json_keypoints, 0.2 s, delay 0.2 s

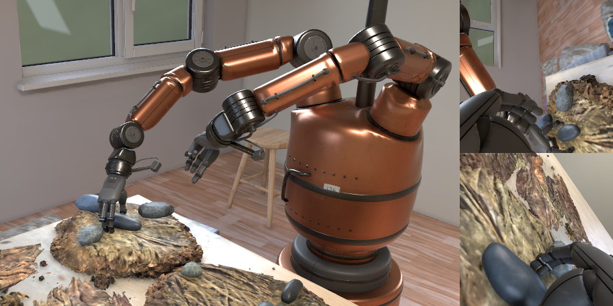R 664 -251 48, -1 6 -100, 89 45 2, 58, tips 12 3 104, 20 73 105, 6 73 105, -9 34 56. L 584 -68 217, 41 -27 -87, 57 82 1, 55, tips 13 -6 104, 20 -73 105, 5 -73 106, -8 -34 55. Camera 1398 779 697, -70 -63 -34, -68 73 5
{"right": {"points": [664.5, -258.5, 168.2, 629.1, -269.0, 47.6, 698.6, -234.0, 49.3], "thumb": [12.3, 2.7, 104.0], "index": [19.8, 73.1, 105.2], "middle": [5.5, 73.2, 105.1], "ring": [-8.6, 33.8, 55.5]}, "left": {"points": [534.8, -34.9, 321.8, 605.3, -37.1, 217.7, 562.4, -98.5, 217.0], "thumb": [12.8, -5.6, 104.4], "index": [20.3, -73.0, 105.4], "middle": [5.5, -73.2, 105.8], "ring": [-8.5, -34.0, 55.4]}}

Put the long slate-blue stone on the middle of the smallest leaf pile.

{"right": {"points": [654.9, -260.3, 199.5, 630.4, -265.2, 79.1, 677.8, -241.3, 80.3], "thumb": [13.3, 24.3, 102.7], "index": [19.2, 62.2, 104.7], "middle": [5.0, 63.0, 103.6], "ring": [-8.6, 33.8, 53.5]}, "left": {"points": [535.0, -35.2, 321.8, 605.4, -37.4, 217.7, 562.7, -98.7, 216.9], "thumb": [13.2, -5.4, 104.4], "index": [20.3, -72.8, 105.4], "middle": [5.5, -73.0, 105.7], "ring": [-8.5, -34.0, 55.5]}}
